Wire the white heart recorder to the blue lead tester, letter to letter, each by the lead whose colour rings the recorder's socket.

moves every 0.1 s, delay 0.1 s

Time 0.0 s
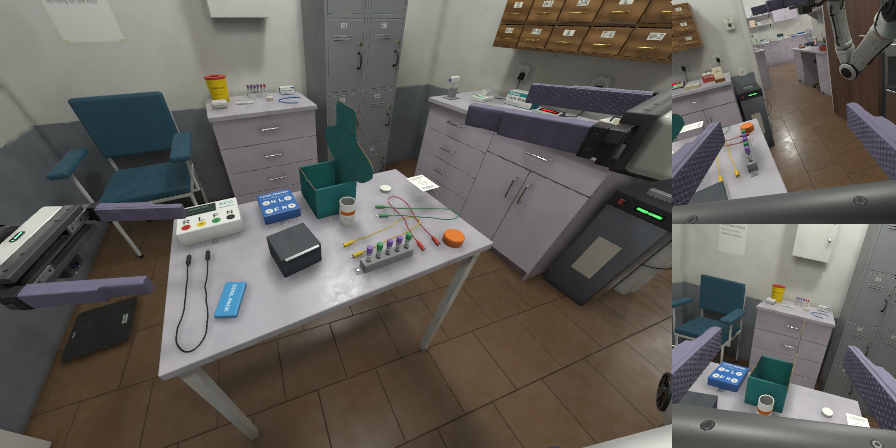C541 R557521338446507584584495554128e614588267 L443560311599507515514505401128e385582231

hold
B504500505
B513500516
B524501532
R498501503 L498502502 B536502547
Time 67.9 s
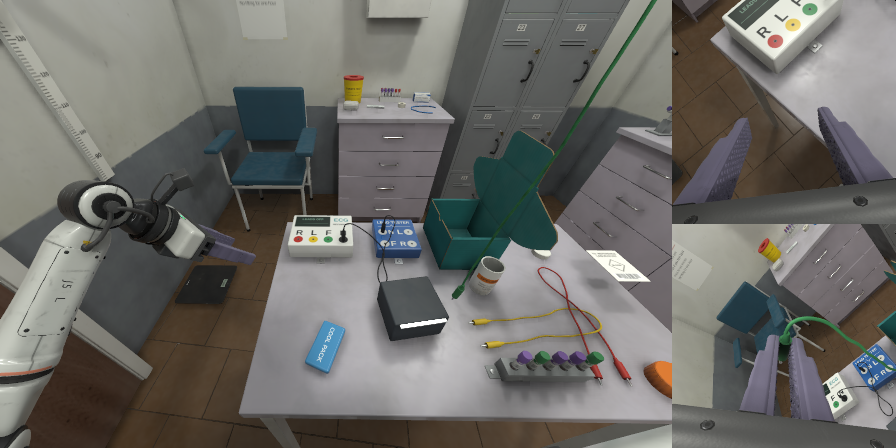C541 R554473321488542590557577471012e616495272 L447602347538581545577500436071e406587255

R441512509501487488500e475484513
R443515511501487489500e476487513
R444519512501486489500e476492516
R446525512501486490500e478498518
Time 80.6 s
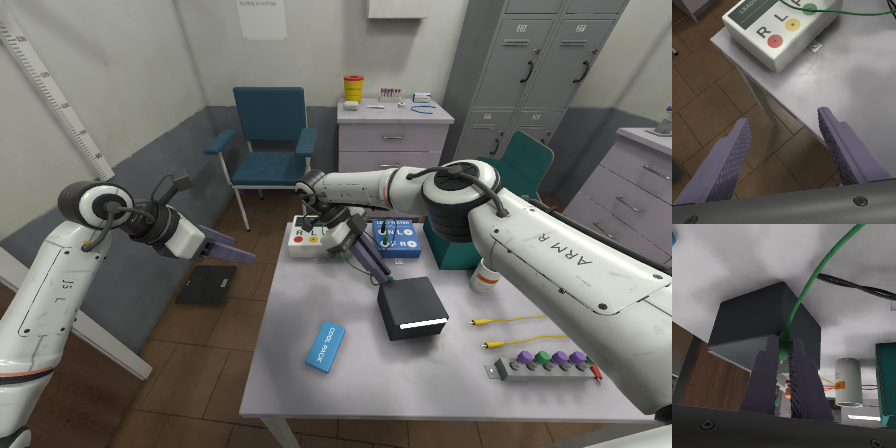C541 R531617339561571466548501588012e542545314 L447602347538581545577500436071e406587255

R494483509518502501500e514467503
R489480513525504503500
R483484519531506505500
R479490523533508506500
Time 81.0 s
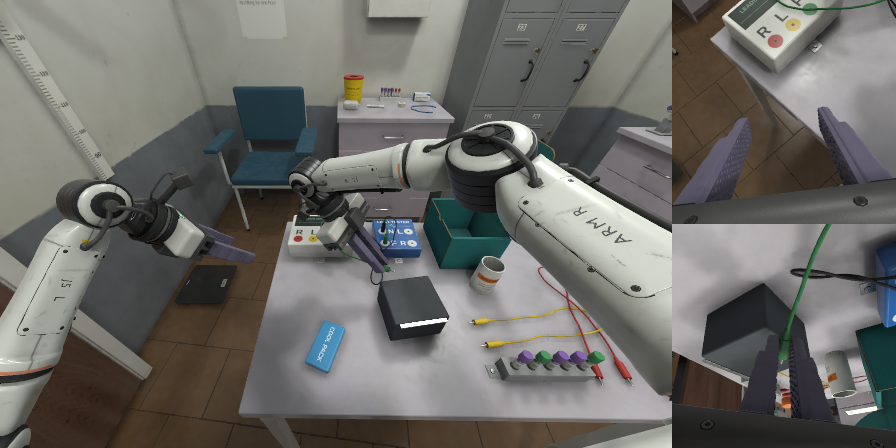C541 R528610343559579485551478583012e548532315 L447601347538581545577500436071e406587255

R476495524533510508500
R476497524533510511500e506491500
R478495523533510513500
R480492523533510515500
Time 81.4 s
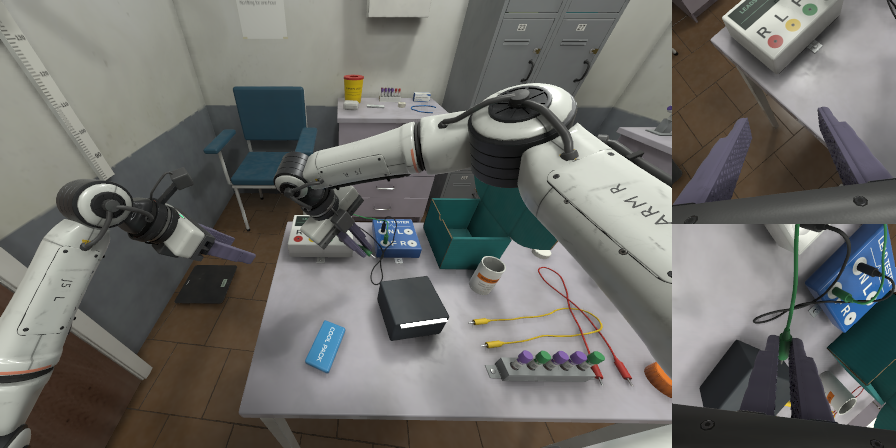C541 R518608353550584520565448556012e550525315 L448602347538581545577500436071e406587255

R481489521532510516500
R481488520531510517500
R480489520530509519500
R478492520529508520500
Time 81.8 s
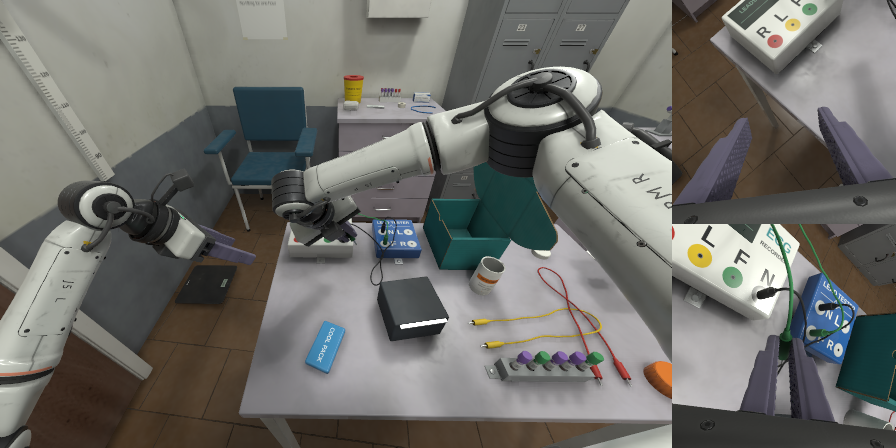C541 R509603363536576554584448517012e552521314 L447602347538581545577500436071e406587254

R478499524528508522500
R479507527527507523500
R483518524523505521500
R487526518518504518500
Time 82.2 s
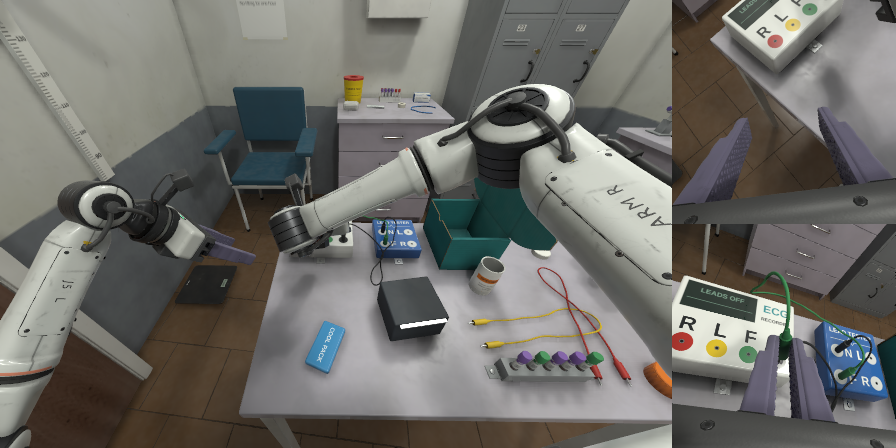C541 R500603373522557579597477489012e549526315 L447602347538581545577500436071e406587254

R492525510512502512500
R497518504507501507500
R500509501
hold
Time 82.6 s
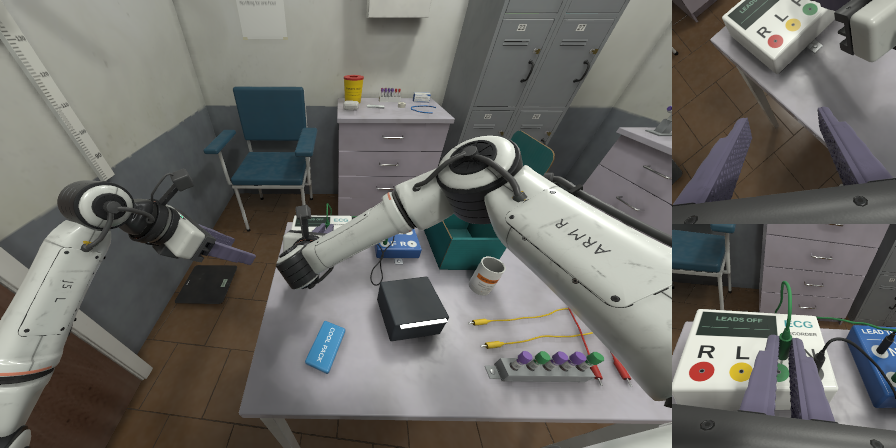C541 R496613378515543589599499483012e546539315 L447602347538581545577500436071e406587254

hold
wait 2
R501504500
R501507500499500500500
R500507499e497500500
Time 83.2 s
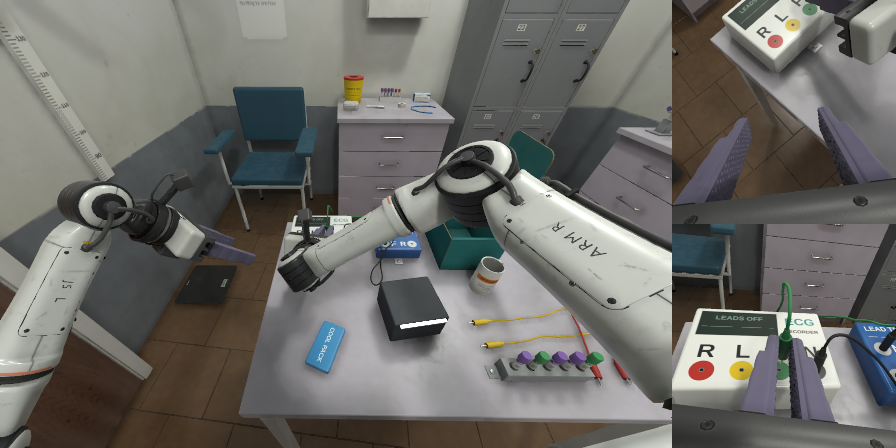C541 R496614379515543589599500483012e546540315 L447602347538581545577500436071e406587254

R500506499 Le501501500
R500506500
R501506500
R500506500
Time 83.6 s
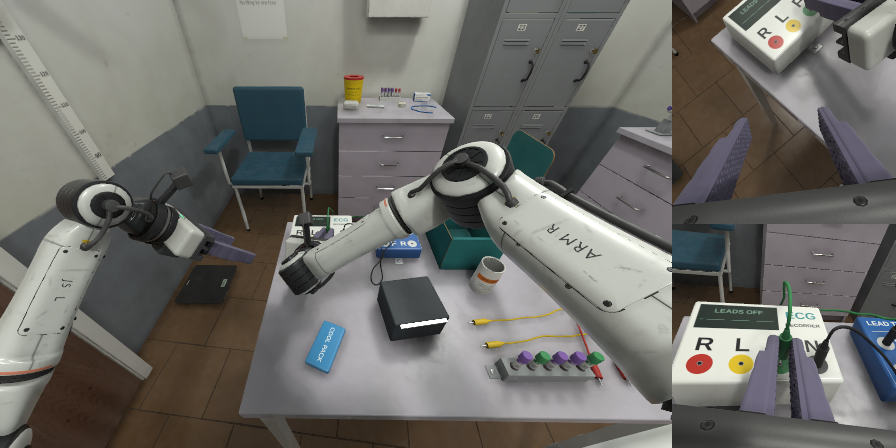C541 R496617378515544588599500483012e544540315 L447602347538581545577500436071e406587255

hold
R501502499
hold
hold
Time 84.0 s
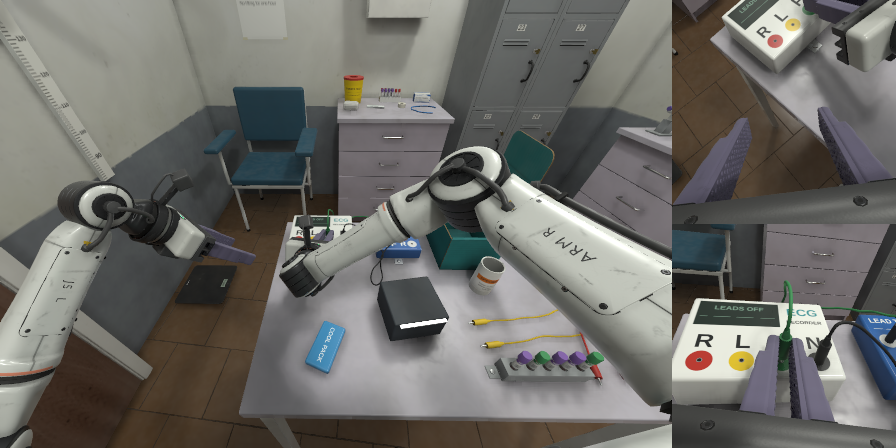C541 R496618379515544589599500483012e544541315 L447602347538581545577500436071e406587254

R501505500
R501509500498500500500
R501511500
R501513500497500500500
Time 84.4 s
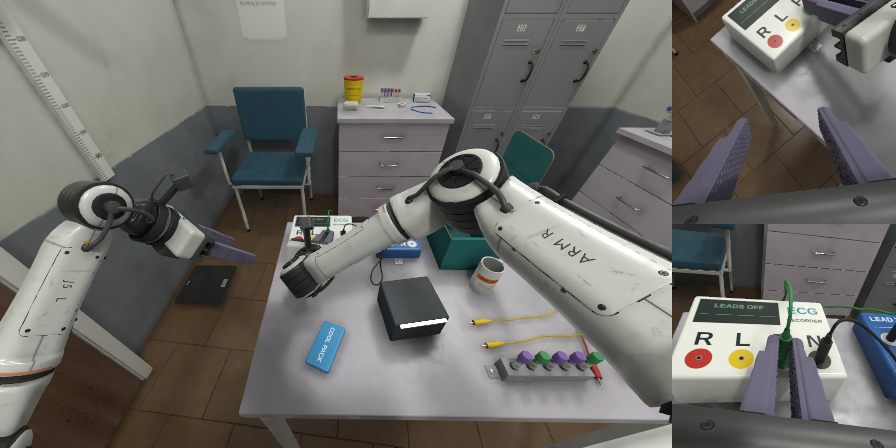C541 R496619379515544589599500483012e544542315 L447602347538581545577500436071e406587255

R501516499496500500500
R501518499495500501500
hold
R501518499
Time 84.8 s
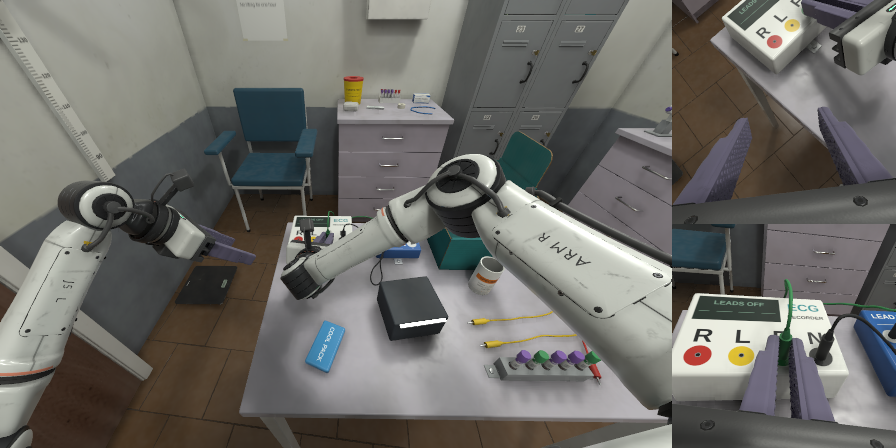C540 R496621380515544589599501483012e544544315 L447602347538581545577500436071e406587255

R501518499
hold
R501516499495500500500
R501511499496500500500
R501504499498500500500
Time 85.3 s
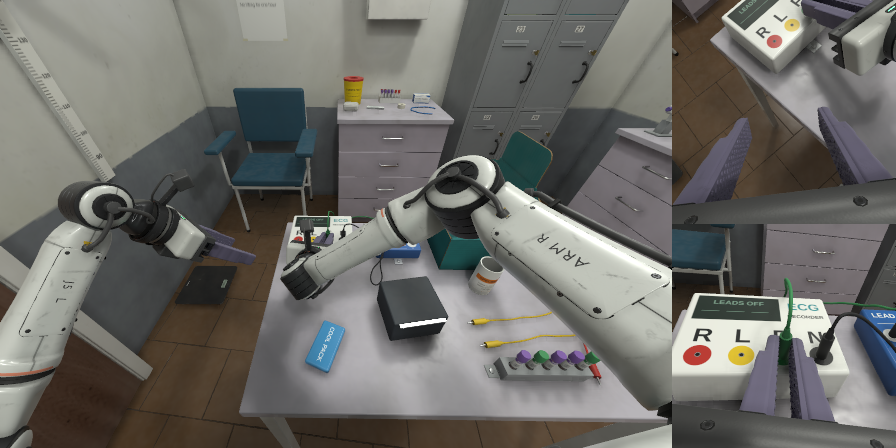C540 R496621379515543589599501483012e543544315 L447602347538581545577500436071e406587255

R501501499499500500500
R501499500499500500512
hold
hold
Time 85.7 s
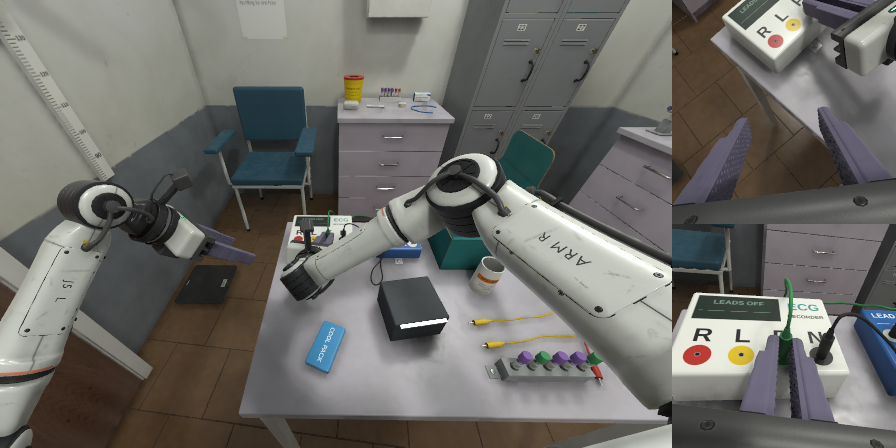C541 R496620379515544589599500483012e544543314 L447602347538581545577500436071e406587254

hold
hold
R499500500
hold
hold
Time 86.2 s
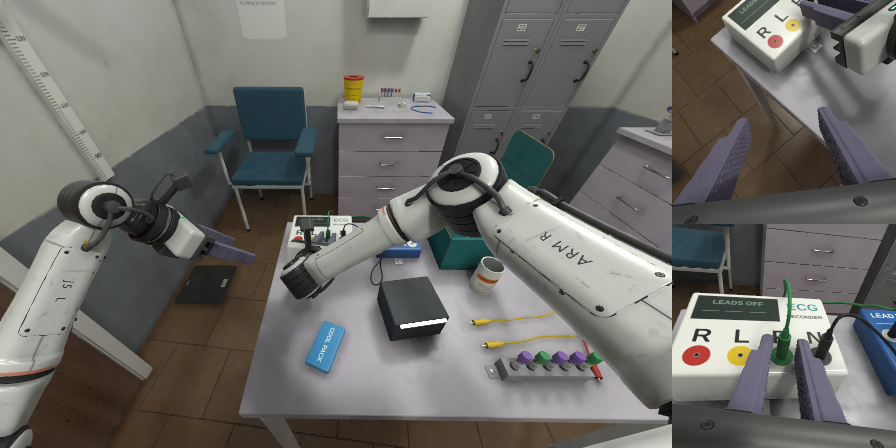C541 R496620379515544588599500483024e544543315 L447602347538581545577500436071e406587254

hold
R500495494
R501490487499500501500
R507482478495500504500
R517476471492500507500
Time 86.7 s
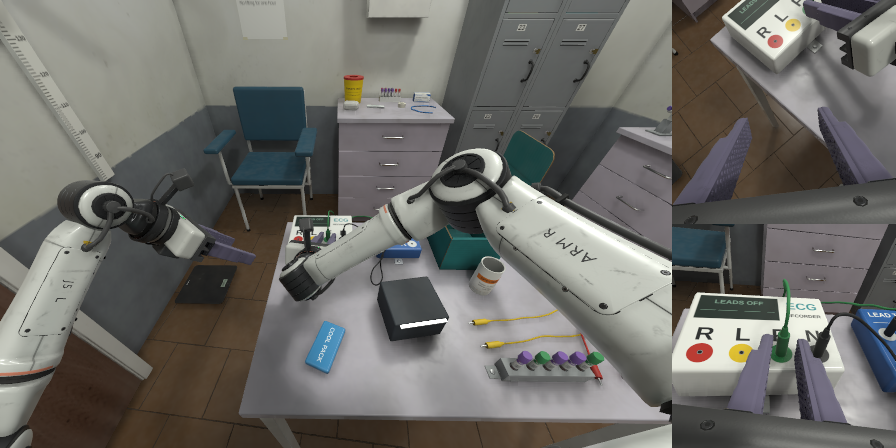C541 R496618376515545588599501483024e545541315 L447602347538581545577500436071e406587254

R530476468489501510500
R541479469487502511500e564471498
R548484472486502511500e571474490
R552489473485502511500e576482481
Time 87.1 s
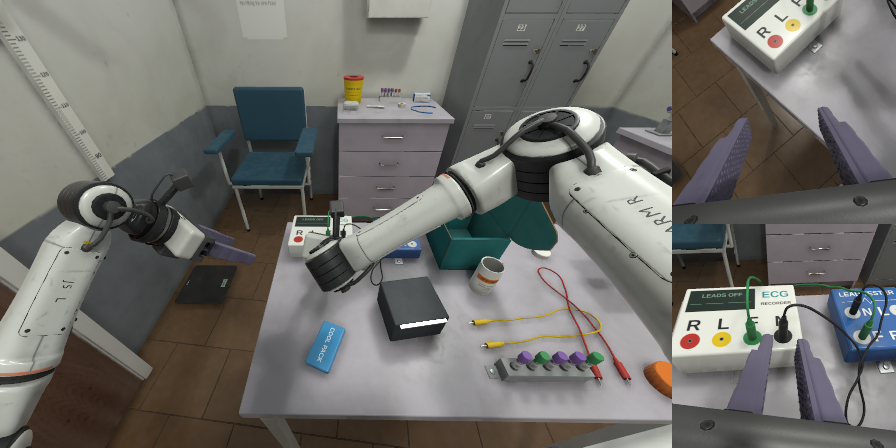C541 R509608362508560580598512481024e567529316 L447602347538581545577500436071e406587254

R554494473485502511500e580489471
R554497473486502511500
R553501472487502510500
R553504472487502509500
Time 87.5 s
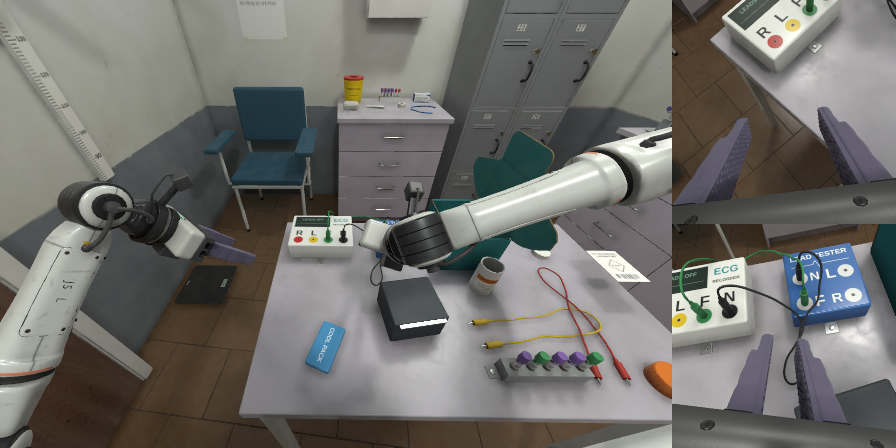C541 R532604350498576565594524475024e602524303 L447602347538581545577500436071e406587254

R553507472488501508500
R553508473489500508500
R553509475489500507500
R554508478489500505500
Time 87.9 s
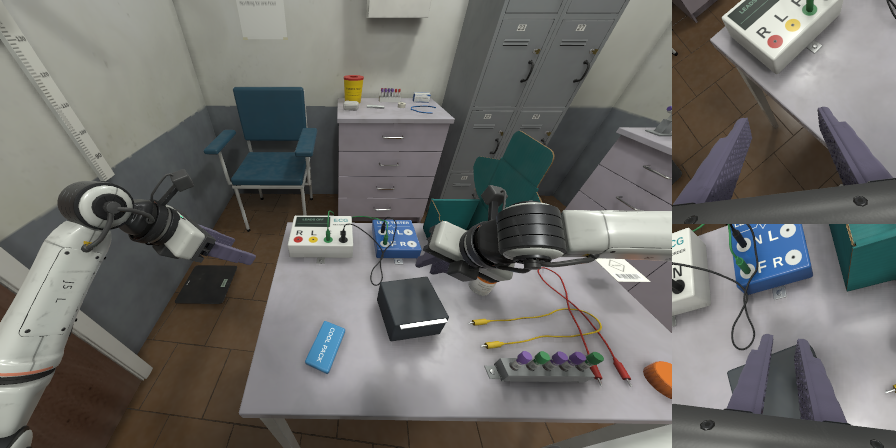C541 R555607337487585550590532469024e631535273 L447602347538581545577500436071e406587254

R557507481489499504500e513527437
R558507482489498503500
R559507483488498502500
R558506484487498502500
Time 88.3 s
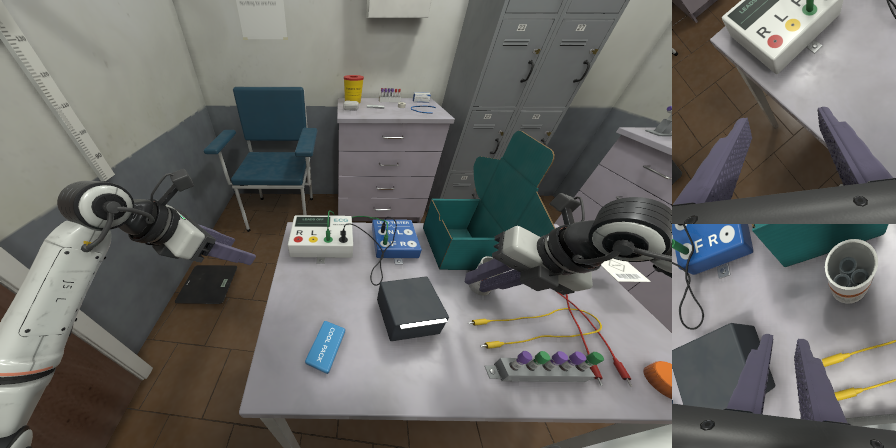C541 R580610328479591536588533465024e638547244 L447602347538581545577500436071e406587254

R558506483486497501500e500503487
R558506481485496499500e500501498
R557507479482495498500e501494511
R556510475478493497500e501490521
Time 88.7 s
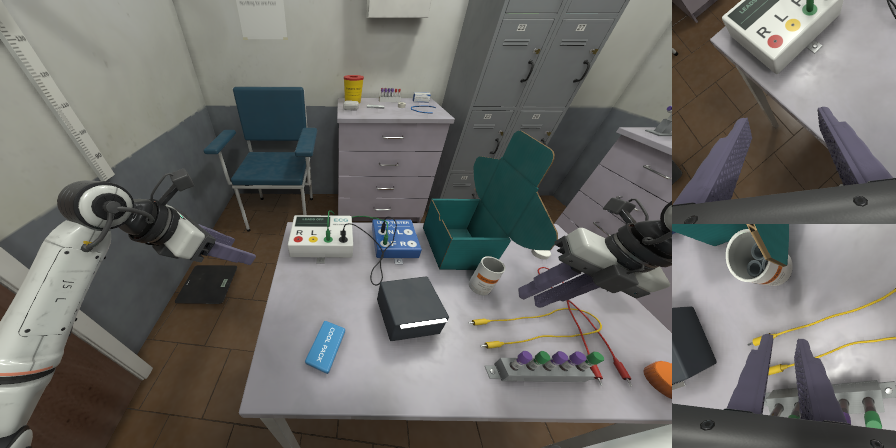C541 R605612320476596515588529463024e638549237 L447602347538581545577500436071e406587254

R552513470474491496500
R545514467472490495500
R533516468472490495500
R521517473474491496500
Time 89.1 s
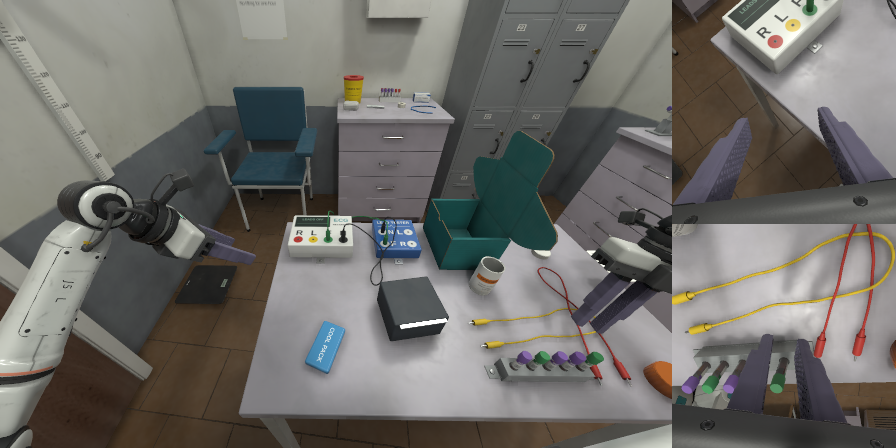C541 R628617307479595477593512466024e638543249 L447602347538581545577500436071e406587254

R511515483481494497500
R504511491489497498500
R502505496495498499500
R501502499
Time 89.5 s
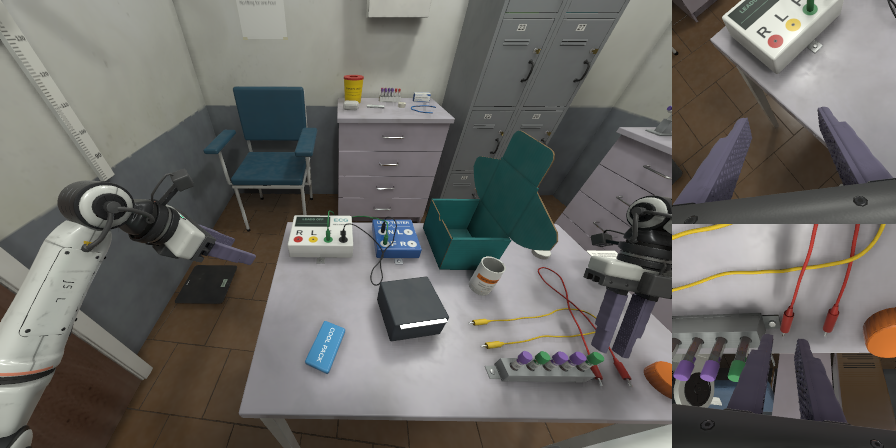C541 R634624299485584449596501473024e634540264 L447602347538581545577500436071e406587254

hold
hold
R499505498500503500500
R498512495500504500500
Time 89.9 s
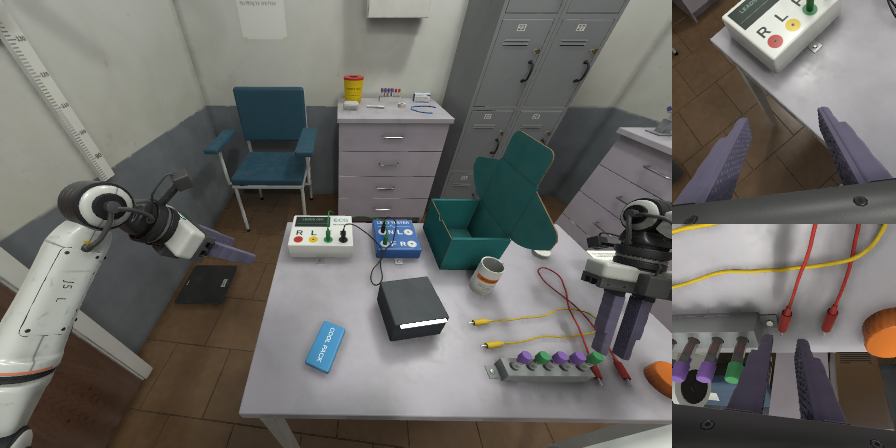C541 R634624299486584447597500474024e634540265 L447602347538581545577500436071e406587254

R499521494500504500500
R499526494500504500500
R499522497
R499514499
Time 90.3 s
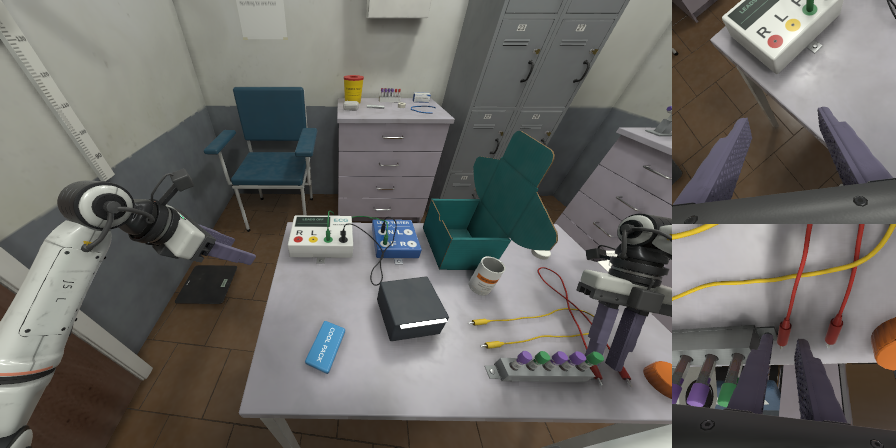C541 R633633296482584448595500468024e633541266 L447602347538581545577500436071e406587254

R500507500
hold
hold
R500501501500500499476
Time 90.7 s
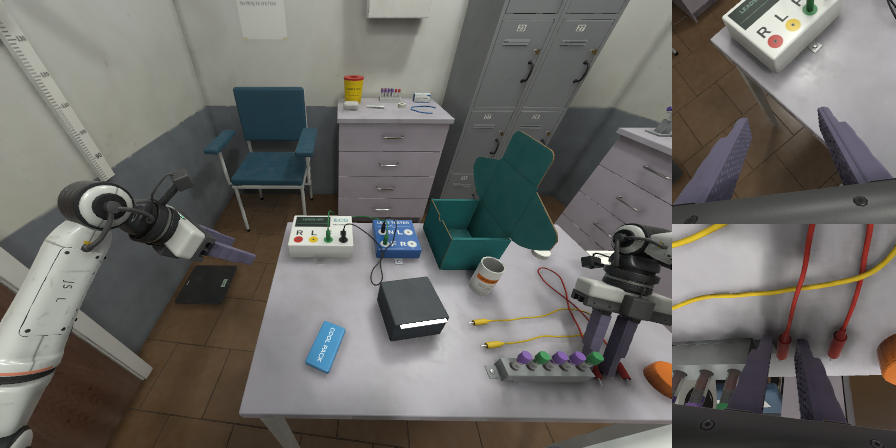C541 R633636296482584448595500468024e633541268 L448602347538581545577500436071e407587255

hold
R500501501501500500500
hold
hold
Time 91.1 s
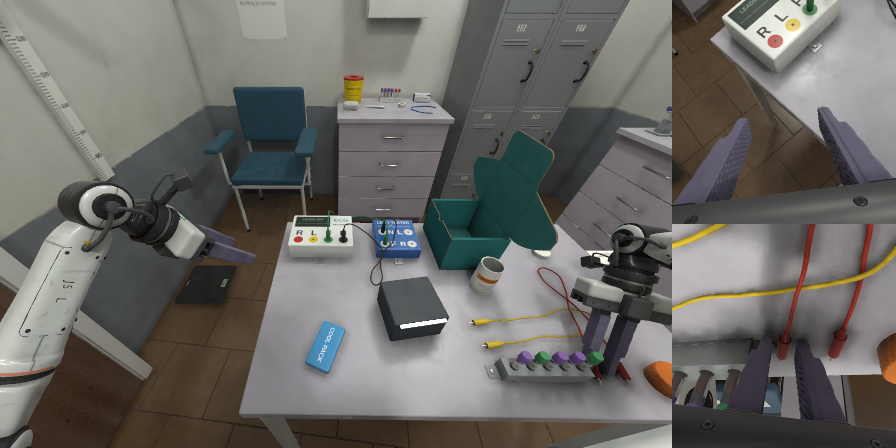C541 R633636296482584448595500468024e633541268 L447602347538581545577500436071e406587254

hold
hold
hold
R501494501501500501500
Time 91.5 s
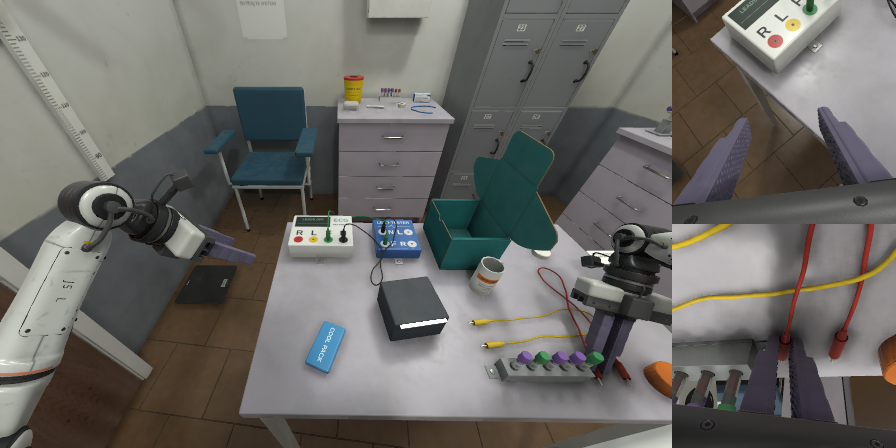C541 R633636296482584449595500468012e633541267 L447602347538581545577500436071e406587254

R502485505502499502500
R503471513506499503500
R504460520509499504500
R505453526511499504500
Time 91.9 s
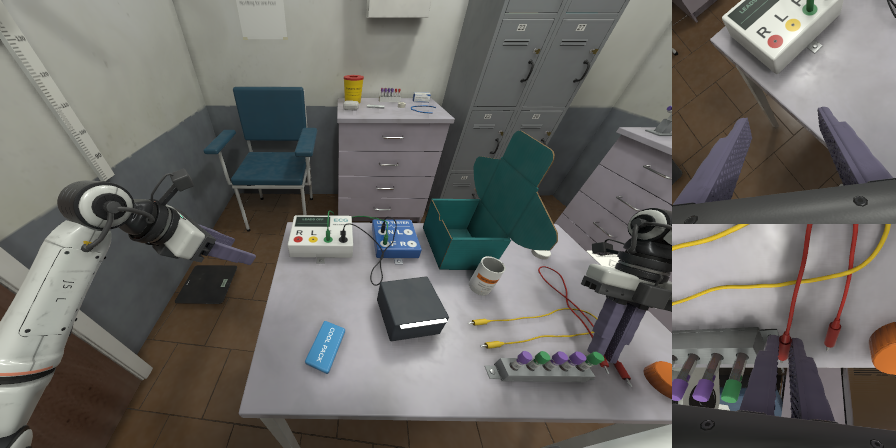C541 R634627300480587455595506469012e634540263 L447602347538581545577500436071e406587254

R506450530513500503500
R507449532514501501500
R507448533514501501500
R507447533515501501500
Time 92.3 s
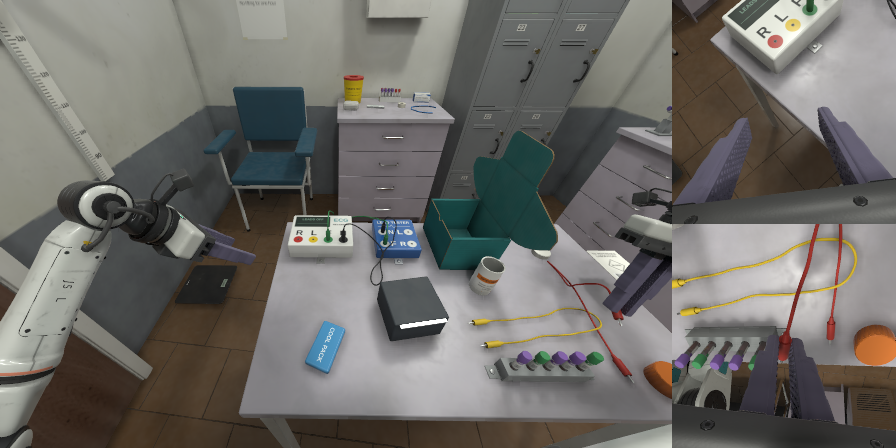C541 R637605314477594474594515471012e636540258 L447602347538581545577500436071e406587254

R507447533516501500500
R507447532517501500500
R507446530517502500500
R508444528517502500500
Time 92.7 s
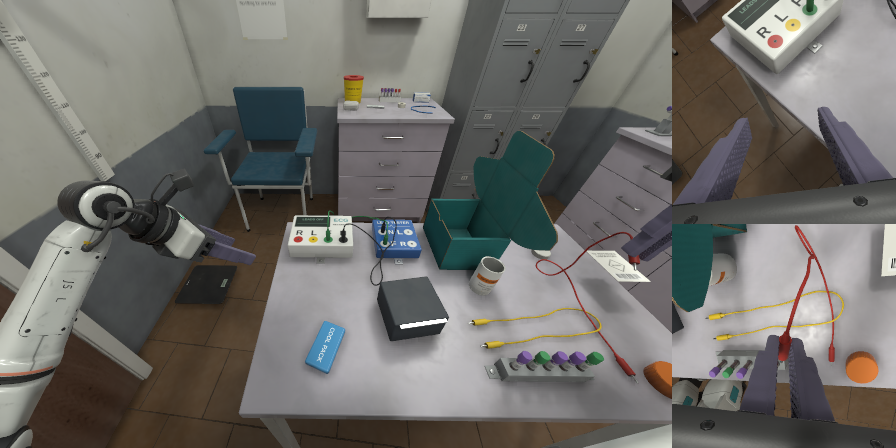C541 R640581328476597498594523474012e635538260 L447602347538581545577500436071e406587254

R508443527518502499500
R507442523519502498500
R507441518520502498500
R507439511521502498500
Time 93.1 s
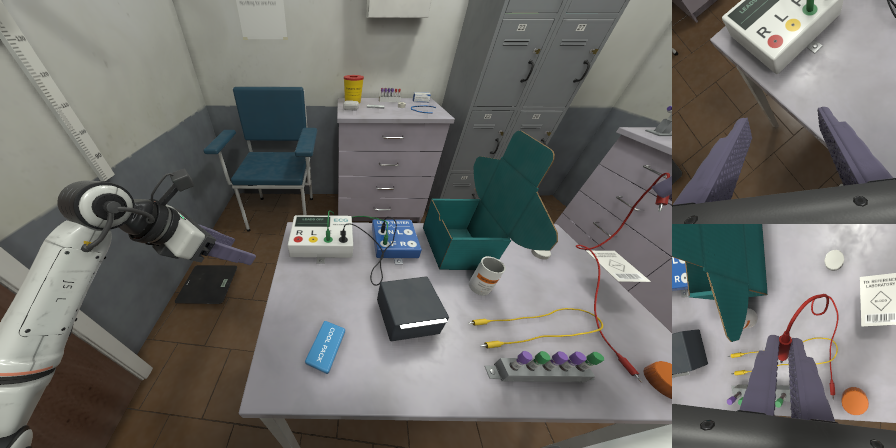C541 R644555339477594526593529478012e634534264 L447602347538581545577500436071e406587254

R507438505522501498500
R505439497523501497500
R502440490523501496500
R498442483522501495500
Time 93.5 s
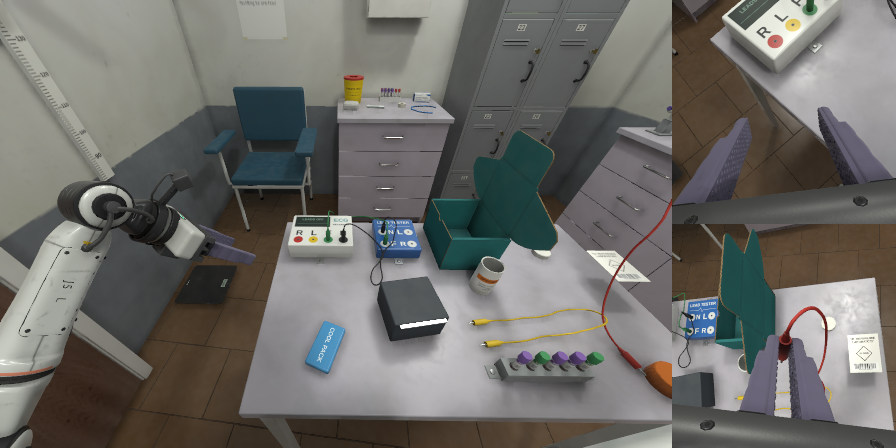C541 R646527339482580557594531487012e635533262 L447602347538581545577500436071e406587254

R494444478522500494500
R487446475521500493500
R479449475519499492500
R469453480517498491500
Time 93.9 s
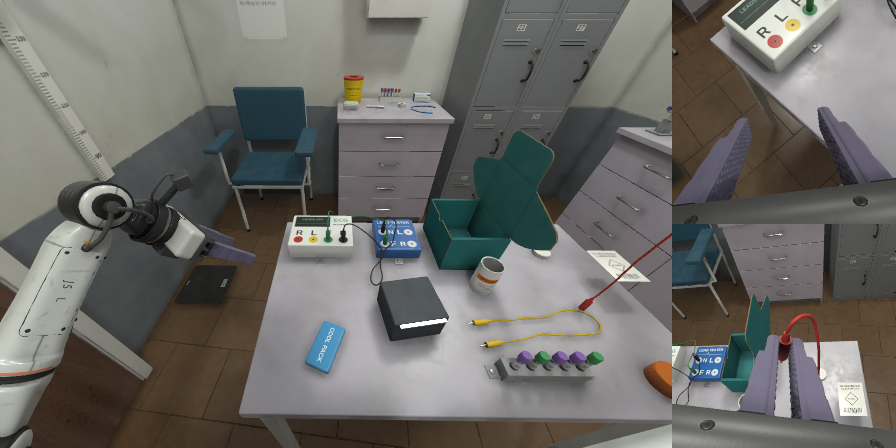C541 R642502329490558581597524495012e636535258 L447602347538581545577500436071e406587254

R460457486516498490500
R453463493513498490500
R448470498510497490500
R444476503507496491500e495483510 Le500500500
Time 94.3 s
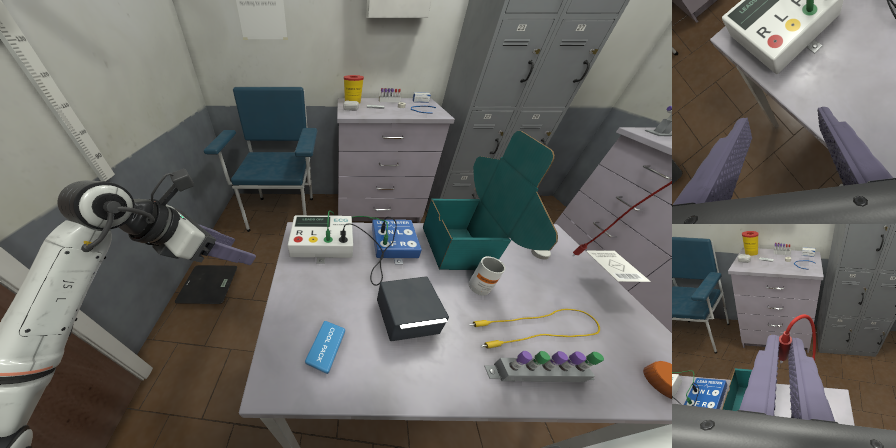C541 R624484323496540592600508501012e635533260 L447602347538581545577500436071e406587255

R443480507506496491500
R441482508505496491500
R440487510503496491500
R440490511502495492500
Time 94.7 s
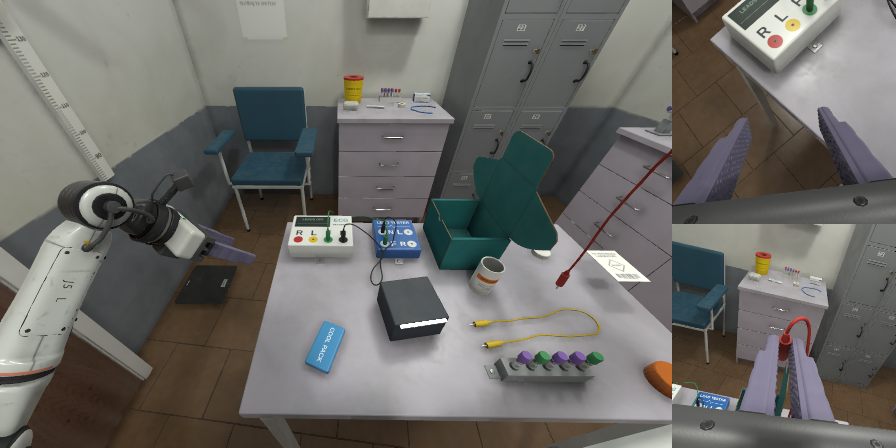C541 R598476326496533594600494506012e632523265 L447602347538581545577500436071e406587254

R441493511501495492500
R441496511500495493500e480471518
R440497510499495493500e477470517
R440499510499494493500
